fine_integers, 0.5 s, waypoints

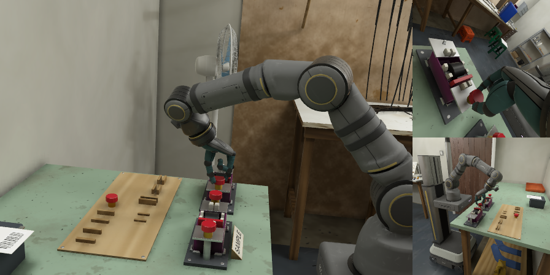R 413 -196 85, 0 0 -100, -92 -38 0, 10, tips 7 24 103, 14 56 105, 5 37 53. Base. Camera 386 771 485, 6 -95 -30, -99 -8 6
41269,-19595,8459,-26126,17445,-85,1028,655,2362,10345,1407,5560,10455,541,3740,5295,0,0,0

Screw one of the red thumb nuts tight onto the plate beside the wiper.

41216,-19407,8461,-19658,24546,32,0,1955,4462,9645,1631,3717,9816,542,3820,5213,-1,-7,1
